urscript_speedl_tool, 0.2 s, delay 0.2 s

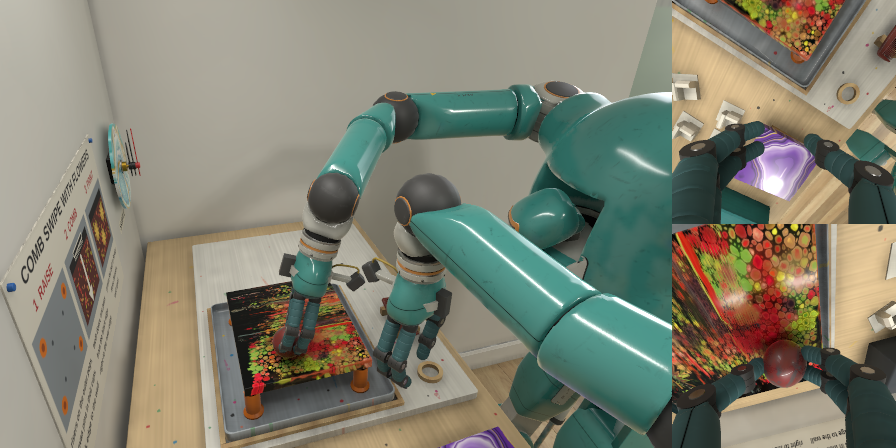R -68 490 563, -28 95 -15, 13 -11 -99, 35, tips 0 -27 145, 12 25 146, -12 26 146. L 104 452 466, 0 100 1, 69 -1 73, 40, tips 0 29 145, 12 -28 147, -12 -28 147. Base. Camera 613, 0 46 89, 100 -1 0

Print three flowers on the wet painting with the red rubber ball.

speedl(in_tool([-0.018, -0.001, -0.074, 0.00, 0.00, 0.00]), a=5) # right
rq_move(214) # right
set_thumb([0.000, 0.000, 0.000]) # right
set_index([0.000, 0.000, 0.000]) # right
set_middle([0.000, 0.000, 0.000]) # right
speedl(in_tool([0.000, 0.000, 0.000, 0.00, 0.00, 0.00]), a=5) # left
rq_move(175) # left
set_thumb([0.000, 0.000, 0.000]) # left
set_index([0.000, 0.000, 0.000]) # left
set_middle([0.000, 0.000, 0.000]) # left
set_base([0.000, 0.000, 0.00])
